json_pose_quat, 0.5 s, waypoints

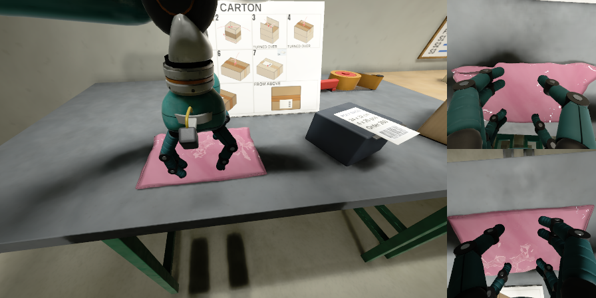R 404 6 18, 1 1 -100, 1 100 1, 56, tips 0 -37 146, 12 36 146, -12 35 146. L 503 5 18, 0 2 -100, -1 -100 -2, 55, tips 0 36 145, 12 -36 147, -12 -36 146. Base. Head -7 40. Camera 191 -10 236, 76 -9 -65, -12 -99 0
{"right": {"position": [0.404, 0.006, 0.018], "rotation": [0.003, 0.005, 1.000, 0.003], "gripper": 0.056, "thumb": [0.000, -0.037, 0.146], "index": [0.012, 0.036, 0.146], "middle": [-0.012, 0.035, 0.146]}, "left": {"position": [0.503, 0.005, 0.018], "rotation": [0.009, -1.000, 0.004, -0.001], "gripper": 0.055, "thumb": [0.000, 0.036, 0.145], "index": [0.012, -0.036, 0.147], "middle": [-0.012, -0.036, 0.146]}, "base": [0.000, 0.000, 0.000], "head": [-0.124, 0.705]}

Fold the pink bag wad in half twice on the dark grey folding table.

{"right": {"position": [0.403, 0.005, 0.014], "rotation": [0.003, 0.005, 1.000, 0.005], "gripper": 0.045, "thumb": [0.000, -0.032, 0.146], "index": [0.012, 0.030, 0.146], "middle": [-0.012, 0.030, 0.146]}, "left": {"position": [0.503, 0.006, 0.014], "rotation": [0.007, -1.000, 0.004, -0.002], "gripper": 0.045, "thumb": [0.000, 0.031, 0.145], "index": [0.012, -0.031, 0.147], "middle": [-0.012, -0.031, 0.146]}, "head": [-0.122, 0.703]}
